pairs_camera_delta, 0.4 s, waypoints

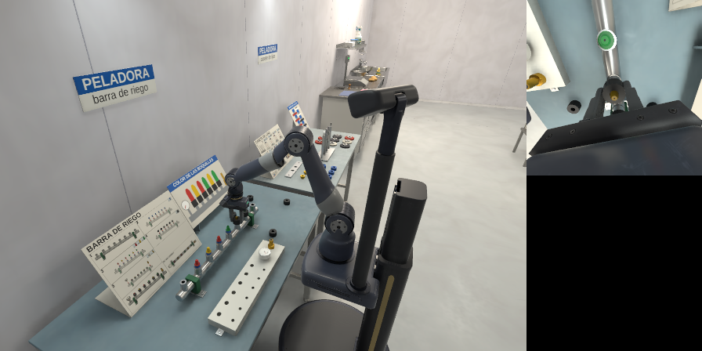R -124 207 1343, 0 88 47, -96 -13 26, 35. Base. Camera 925, -1 -88 -47

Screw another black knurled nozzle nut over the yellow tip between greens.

position x=+1 y=+0 z=+0 rotation rx=-0.1 ry=+48.6 rz=+26.0 grip=-10 | base forward=+0 left=+0 turn_left=+0.0
